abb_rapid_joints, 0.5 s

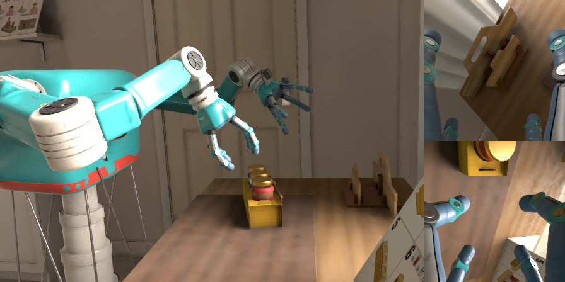R joints 68 53 -45 115 -115 91 -83, 513 -179 194, 46 15 -88, 80 -50 34, 69, tips 0 -41 123, 42 0 124, 0 41 123, -41 0 123. L joints 63 45 -36 103 -134 70 -56, 623 151 245, 74 -33 -58, -41 -91 -1, 126, tips 0 72 123, 72 0 123, 0 -73 123, -68 0 126. Torso joints 367. Base. Camera 659 -994 364, -24 96 -16, 97 23 -7
T_ROB_R: MoveAbsJ [67.9,53.0,-44.9,114.8,-115.1,90.5,-83.4], vmax, fine, tool0;
T_ROB_R: g_MoveTo 69.4;
T_ROB_R: Set_thumb [0.0,-41.3,123.2];
T_ROB_R: Set_index [41.6,0.0,123.5];
T_ROB_R: Set_middle [0.0,41.4,123.5];
T_ROB_R: Set_ring [-41.4,0.0,123.4];
T_ROB_L: MoveAbsJ [62.5,44.9,-36.2,103.2,-134.1,70.1,-55.6], vmax, fine, tool0;
T_ROB_L: g_MoveTo 126.1;
T_ROB_L: Set_thumb [0.0,72.3,123.3];
T_ROB_L: Set_index [72.4,0.0,123.3];
T_ROB_L: Set_middle [0.0,-72.6,123.2];
T_ROB_L: Set_ring [-68.3,0.0,126.3];
Set_torso [366.5];
Set_base [0.0,0.0,0.0];

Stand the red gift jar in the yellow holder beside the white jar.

T_ROB_R: MoveAbsJ [66.8,56.7,-42.9,116.8,-112.9,90.7,-83.6], vmax, fine, tool0;
T_ROB_R: g_MoveTo 69.2;
T_ROB_R: Set_thumb [0.0,-42.1,122.8];
T_ROB_R: Set_index [41.5,0.0,123.6];
T_ROB_R: Set_middle [0.0,41.3,123.5];
T_ROB_R: Set_ring [-41.3,0.0,123.5];
T_ROB_L: g_MoveTo 125.6;
T_ROB_L: Set_thumb [0.0,73.2,123.2];
T_ROB_L: Set_index [72.4,0.0,123.0];
T_ROB_L: Set_middle [0.0,-72.7,122.8];
T_ROB_L: Set_ring [-72.9,0.0,123.2];
Set_base [0.1,0.0,0.0];
